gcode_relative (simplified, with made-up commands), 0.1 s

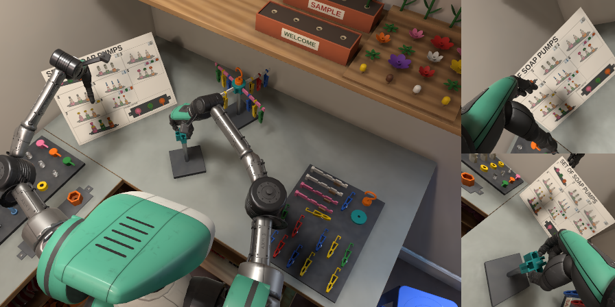R 586 184 179, -1 2 -100, 21 98 2, 14, tips 15 27 124, 15 68 125, 6 45 62, -10 43 56, -22 42 51. L 575 498 295, 1 -1 -100, -77 -64 0, 96, tips 15 12 123, 21 -106 124, 4 -106 125, -13 -107 122, -28 -104 102. Base. Camera -103 -246 1181, 54 20 -82, 35 -94 0

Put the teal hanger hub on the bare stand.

T1 G91 G1 X0.0 Y0.0 Z0.0 A0.0 B0.0 C0.0 S14.8
T1 M100 (thumb) -1.0 -1.3 0.0
T1 M100 (index) 0.0 1.0 -1.0
